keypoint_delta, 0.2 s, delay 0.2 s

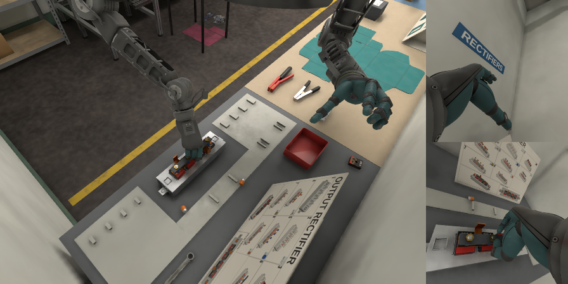R -43 736 481, -2 100 -1, 31 -1 -95, 7, tips 16 30 107, 18 62 108, 7 43 74, -10 40 66. L 251 360 324, -66 15 -73, -41 75 53, 96, tips 15 12 123, 21 -106 124, 4 -106 125, -13 -107 122. Base. Camera 805, 2 81 58, 100 -3 0

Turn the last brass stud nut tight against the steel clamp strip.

R513500521503500496500500505t504501500i500501500m500500500r500500500 L500500500i500500500m500500500 B500500500
